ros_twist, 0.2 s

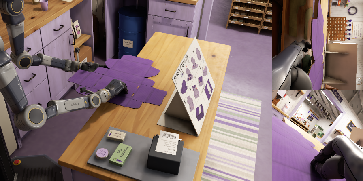R 585 25 912, 49 49 -72, 52 50 69, 0, tips 12 49 121, 21 49 125, 3 53 127, -12 47 122, -27 49 109. L 496 256 922, 47 -75 46, -86 -27 43, 96, tips 15 36 106, 21 -130 107, 4 -130 108, -13 -131 104, -30 -124 85. Base. Camera 458 -1202 1810, 13 80 -59, 99 -14 4

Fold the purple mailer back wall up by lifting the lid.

right_twist: {linear: {x: 0.000, y: 0.000, z: 0.000}, angular: {x: 0.00, y: 0.00, z: 0.00}}
right_gripper: {position: 0.000}
right_thumb: {thumb_x: 0.000, thumb_y: 0.000, thumb_z: 0.000}
right_index: {index_x: 0.000, index_y: 0.000, index_z: 0.000}
right_middle: {middle_x: 0.000, middle_y: 0.000, middle_z: 0.000}
right_ring: {ring_x: 0.000, ring_y: 0.000, ring_z: 0.000}
right_little: {little_x: 0.000, little_y: 0.000, little_z: 0.000}
left_twist: {linear: {x: 0.054, y: -0.028, z: 0.092}, angular: {x: -0.01, y: 0.01, z: -0.02}}
left_gripper: {position: 0.096}
left_thumb: {thumb_x: 0.000, thumb_y: 0.000, thumb_z: 0.000}
left_index: {index_x: 0.000, index_y: 0.000, index_z: 0.000}
left_middle: {middle_x: 0.000, middle_y: 0.000, middle_z: 0.000}
left_ring: {ring_x: 0.000, ring_y: 0.000, ring_z: 0.000}
left_little: {little_x: 0.000, little_y: 0.000, little_z: 0.000}
cmd_vel: {linear: {x: 0.000, y: 0.000}, angular: {z: 0.00}}
